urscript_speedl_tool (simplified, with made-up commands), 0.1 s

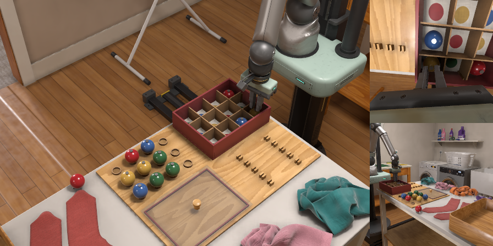R 223 1193 1244, 0 100 0, -78 0 63, 14. Base. Camera 1275, -1 72 70, 100 1 0

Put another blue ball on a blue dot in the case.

speedl(in_tool([0.121, 0.070, -0.093, 0.00, -0.02, 0.09]), a=5)
rq_move(224)
set_base([0.000, 0.000, 0.00])
